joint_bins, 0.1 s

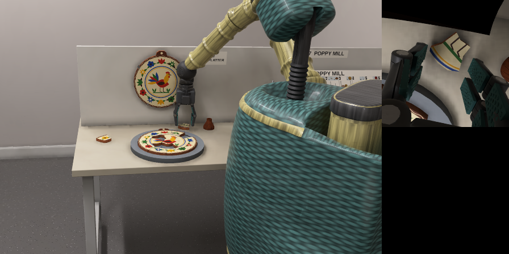R joints 140 23 0 97 -26 -44 51, 759 -413 42, 0 0 -100, -73 -69 0, 59. Torso joints 487. Base. Camera -399 946 711, 59 -72 -36, -76 -65 4

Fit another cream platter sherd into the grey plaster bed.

127 128 128 128 128 129 128 134 128 128 128 128
